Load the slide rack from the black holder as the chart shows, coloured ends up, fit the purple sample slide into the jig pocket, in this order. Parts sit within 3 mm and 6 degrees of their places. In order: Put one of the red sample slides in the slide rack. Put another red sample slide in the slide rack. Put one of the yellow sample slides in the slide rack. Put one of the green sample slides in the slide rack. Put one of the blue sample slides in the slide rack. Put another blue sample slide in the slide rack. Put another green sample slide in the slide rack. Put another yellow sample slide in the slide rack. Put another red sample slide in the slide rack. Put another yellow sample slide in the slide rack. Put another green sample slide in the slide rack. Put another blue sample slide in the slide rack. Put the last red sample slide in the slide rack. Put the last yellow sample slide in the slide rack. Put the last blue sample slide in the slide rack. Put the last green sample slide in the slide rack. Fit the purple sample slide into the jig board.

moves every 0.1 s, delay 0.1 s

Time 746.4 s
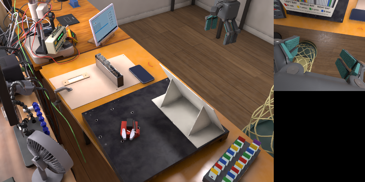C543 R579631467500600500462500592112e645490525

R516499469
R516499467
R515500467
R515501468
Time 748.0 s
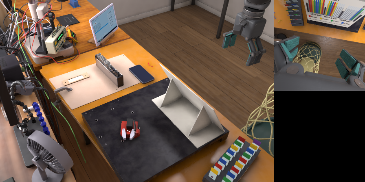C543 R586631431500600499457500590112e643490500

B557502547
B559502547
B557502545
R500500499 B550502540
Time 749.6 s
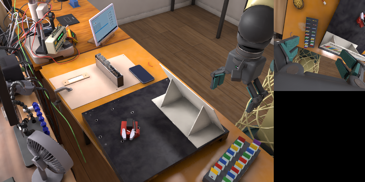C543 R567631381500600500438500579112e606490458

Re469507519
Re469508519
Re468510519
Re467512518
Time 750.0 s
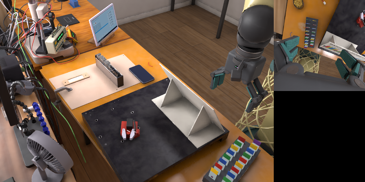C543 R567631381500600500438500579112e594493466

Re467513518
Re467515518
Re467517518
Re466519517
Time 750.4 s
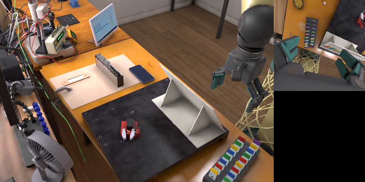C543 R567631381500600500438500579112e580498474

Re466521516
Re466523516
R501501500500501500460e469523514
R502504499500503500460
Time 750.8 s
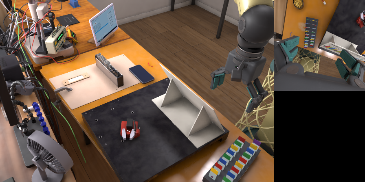C543 R567631381500600500439500579112e566507481

R503507497500506500460
R506509496500509500460e503499489
R507511495500511500460
R505512496500512500460
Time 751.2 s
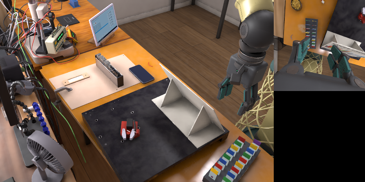C543 R569634379500600500447500585057e563510480

R505513496500512500466
R507513495500513500500
R508513494500514500500
R508513494500515500500e510497482
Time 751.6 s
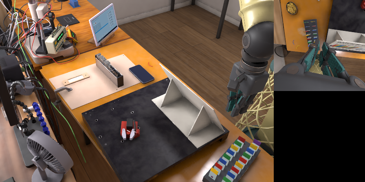C543 R571640377500600500465500594011e566508473

R509514494499516500500
R509515495499516500500
R508515495500516500500
R508516494500517500500
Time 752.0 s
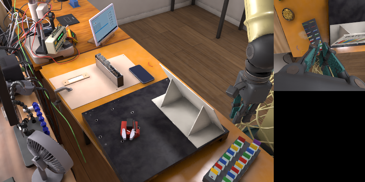C543 R575646375500600500488500599011e572506464

R508517493500517500500e512500476
R508517494500517500500
R507517494500516500500
R508517494500516500500
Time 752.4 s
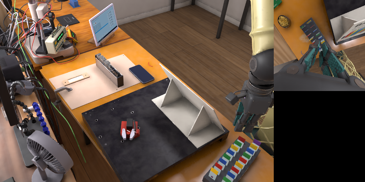C543 R578654372500600500514500599011e578506453

R508516494499517500500
R508515494499516500500
R508515495500515500500e513503479
R507515495500515500500
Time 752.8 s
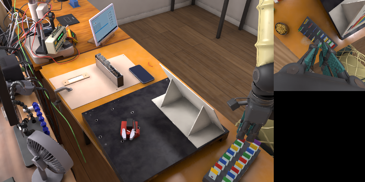C543 R581661370500600500538500593011e584507443

R507515494500515500500
R508513495500514500500
R507512495500513500500e509504484
R505511496500512500500e503506488
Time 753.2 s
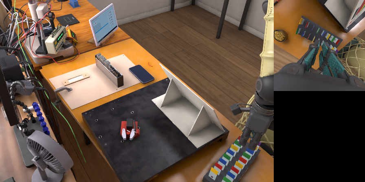C543 R585667368500600500557500582011e590508433

R504511497499511500500
R505509498499509500500
R505507497500508500500
R503504498
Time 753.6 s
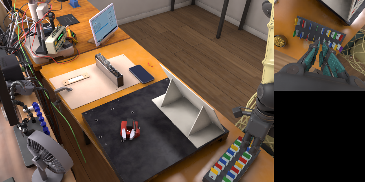C543 R587672366500600500569500572011e593511428

R501502499
hold
hold
R500504501
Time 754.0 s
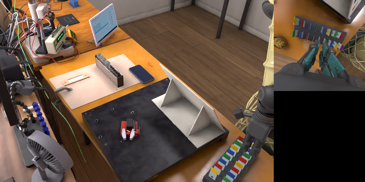C543 R587673366500600500571500570011e594511426

R499510501
R499513501e497508492
R499514500
R499515500
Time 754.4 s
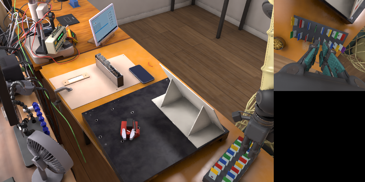C543 R587677366500600500571500571011e593513424

R499516500
R500517500
R500516500500501501500e499510488
R500513500
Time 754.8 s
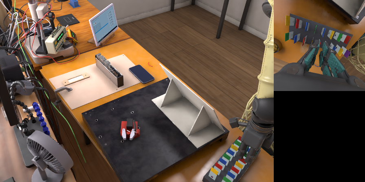C543 R586684366500600500571500570011e592518419

R500510501
R499505501
hold
hold
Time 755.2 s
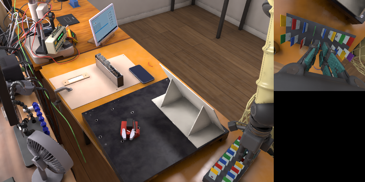C543 R586688366500600500571500570011e592521416

hold
hold
hold
R500500499
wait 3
R500499500500500500489
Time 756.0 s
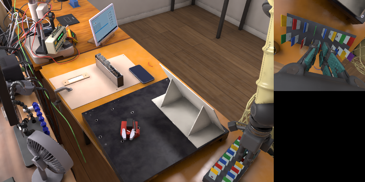C543 R586688366500600500571500570011e592521416

hold
R500500500
hold
hold
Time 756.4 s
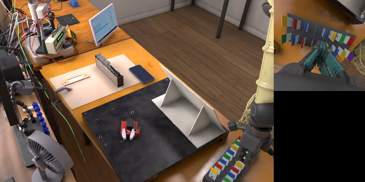C543 R586688366499600500571500570000e592521416

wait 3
R501495501
R501490501
R500486501
R500484501
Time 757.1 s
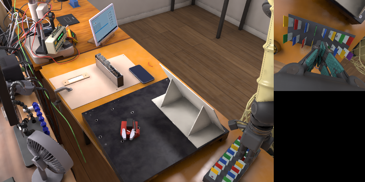C543 R586685366499600500571501570000e593519417

R501481500
R501477499
R501471499
R501466499e500481526
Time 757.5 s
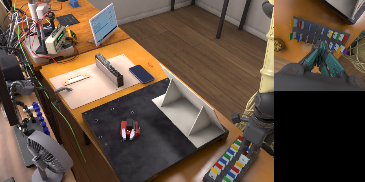C543 R586677366499600500571500570000e594514423

R499464499500499500500
R495464499
R488470496500498499500
R480477492500496499500
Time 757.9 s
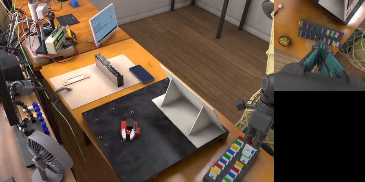C543 R585662366499600499571501570000e595506434

R469485487500495500500e478505512
R461490484500494500500
R455496483500493500500
R451499485500492501500e468519504
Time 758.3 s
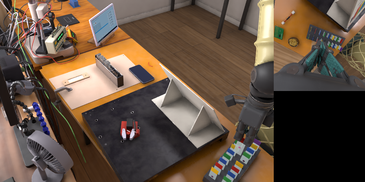C543 R573654361500600500565500576000e585507440

R449500491500490501500
R449499497500489501500
R450499507500489501500
R453500516500489501500e469514524
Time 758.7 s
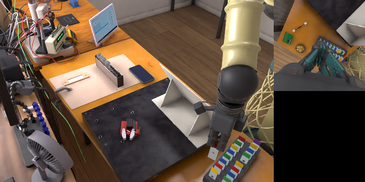C543 R551654357500600500554500584000e571515444

R458500525500488500500
R461500533500487500500
R466500538500487501500
R471500541500487501500e481504542
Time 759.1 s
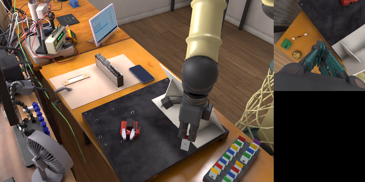C543 R532654367500600500538500593000e558520457

R473499544500486500500
R473498546500486500500
R474497545500486500500e486505546
R476498544501486500500
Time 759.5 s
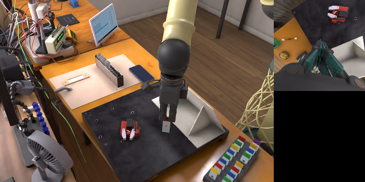C543 R519654386500600499518501598000e551522476

R476499544501486500500e489509545
R476500544501486500500
R478500545501486500500e492510545
R479499545501486501500
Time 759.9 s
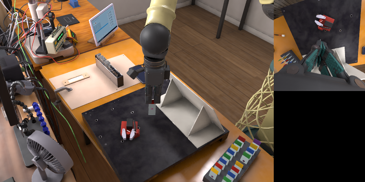C543 R508653406500600499496501600000e546526497

R478499545500487501500e496512545
R477501545500487500500
R477502546501487500500e498516544
R477501546501488500500
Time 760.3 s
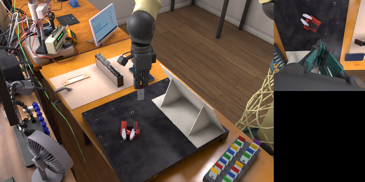C543 R499653426500600499476501597000e544531517

R479502546501489500500e501516541
R481503546501489501500
R481505547500490501500e504517540
R481504547500491500500
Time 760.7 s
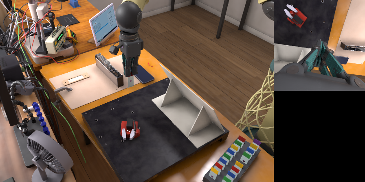C543 R489654446500600499459501591000e544539536

R481505548501491500500e506519537
R480505546501492500500
R481505543501494500500e507518530
R484504539501496501500
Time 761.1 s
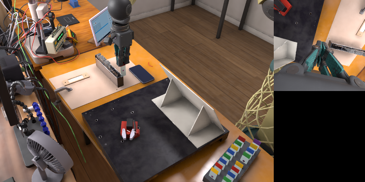C543 R481657467501600499447502585000e547547553

R487503533501497501500
R491501525e505510516
R494501517
R496500511
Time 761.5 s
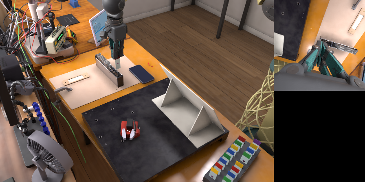C543 R475659482500600499442501582000e550553563

hold
hold
hold
hold
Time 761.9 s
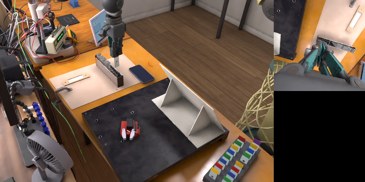C543 R474659485500600500443500582000e551554565

hold
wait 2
R501502500
R502506500
R502509499
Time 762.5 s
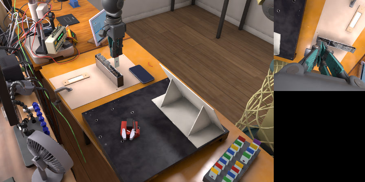C543 R474660485500600500443500582000e551554565

R502511500
R502511500
R503510500
R502508500e498506502
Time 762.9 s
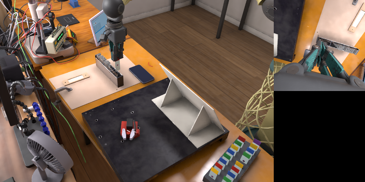C543 R475665485500600500443500582000e550555564

R501507500
hold
R501501500
hold
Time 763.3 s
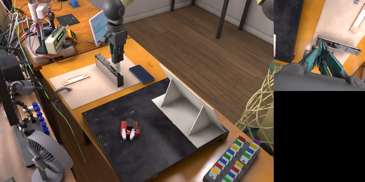C543 R475667485500600500443500582000e549557564

R501499500
hold
R501500500
R502501501
R502502501
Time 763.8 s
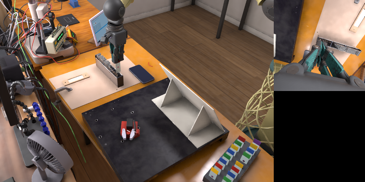C543 R475667485500600500443500582000e549557565

R501503500
R501504500
R501505500
R501504500
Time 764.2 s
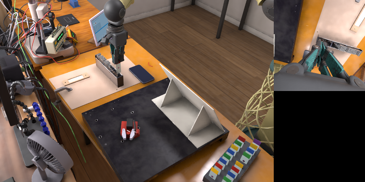C543 R475669486500600500443500582000e549557565

R500503499
R500502499
R501501499
R501500500
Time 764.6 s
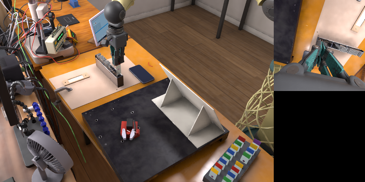C543 R475671486500600500443500582000e548558564

hold
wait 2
R501500499
R500501499
R500502499
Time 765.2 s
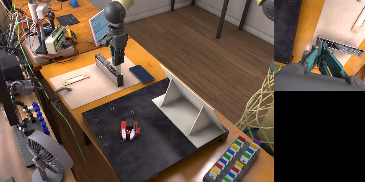C543 R475671486500600500443500582000e548558564

R501502499
R501503499
R501503500
R500503500
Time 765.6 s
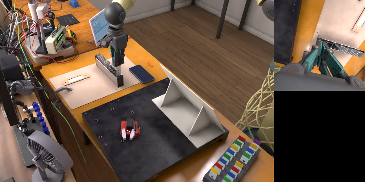C543 R475672485500600500443500582000e548558564

R500503499
R501502499
hold
R501500500
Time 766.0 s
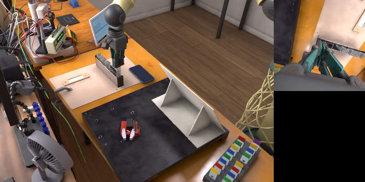C543 R475674485500600500443500582000e547559563

hold
hold
hold
R501502499e498503500
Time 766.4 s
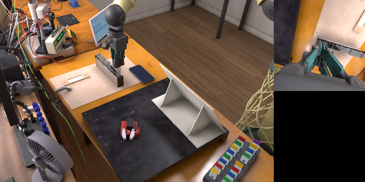C543 R475674486500600500443500582000e547559563

R500506499
R500510500
R500512500
R501512500
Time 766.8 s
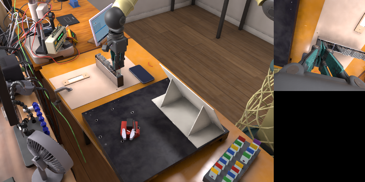C543 R475678485500600500443500582000e546560563

R501511500e497506498
R501510500
R501509499
R501506499
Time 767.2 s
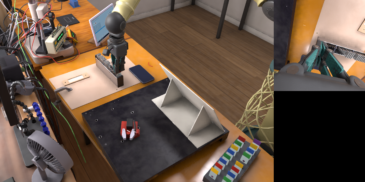C543 R475683486500600500443500582000e545562562

R501504499
hold
hold
hold
R501500500501500500514
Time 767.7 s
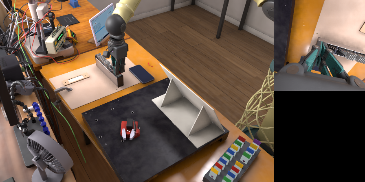C543 R476684485500600500443500582000e544562561

R501500500501500500505
hold
R500499499
hold
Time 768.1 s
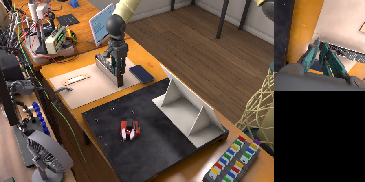C543 R476685485500600500443500582011e544562560

hold
hold
hold
R500494500
R500488500e504499506
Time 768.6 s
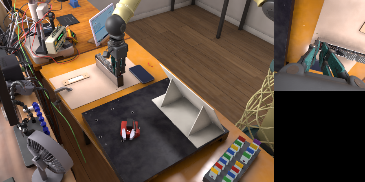C543 R475684485500600500443500582011e544562560

R501481500
R502476499
R503472493500501500500
R506472486500502500500e505487498
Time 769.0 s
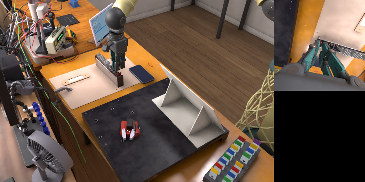C543 R476676485500600500443500582011e546560562

R510475475500504500500
R514478464500505500500e497480479
R517483455500507500500
R518487451500508500500e492479465
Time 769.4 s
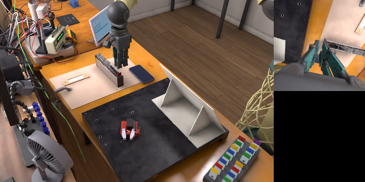C543 R480665473500600500448500586011e547552557

R518490451500509500500
R518492451500510499500e492483461
R518492450499511499500
R518493450499512500500e495484459
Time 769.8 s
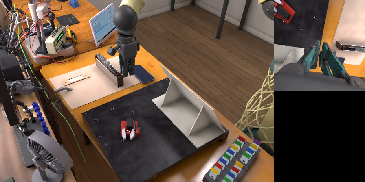C543 R488662451500600501461499592011e543543540

R519493451500512500500
R520494452499513500500e498485458
R520495453499514500500
R521496453499514500500e501488457
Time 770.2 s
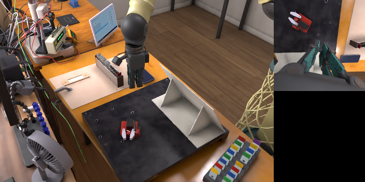C543 R496659430500600501480500598011e542535521

R523498452499514500500
R525500453500514500500e504489455
R526500454500514500500
R525500454499514500500
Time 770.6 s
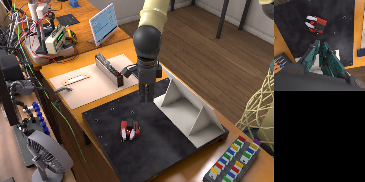C543 R506659409500600501501499600011e543530501

R526499453499515500500e509492455
R526500453499515500500
R525502454499514500500
R525504454499514500500e512498455
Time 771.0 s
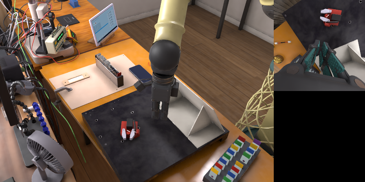C543 R517659389500600500523500597011e547526480

R525504455500514500500
R524502455499513500500
R528502455499513500500e516500458
R531503458500513500500
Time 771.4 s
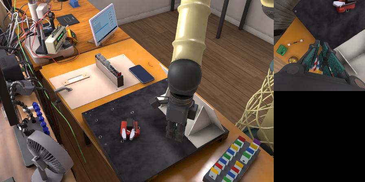C543 R528660369500600500543500590011e554524459

R535504462500512500500
R539503466499511500500e523497466
R543504476499510500500
R545505487499509500500
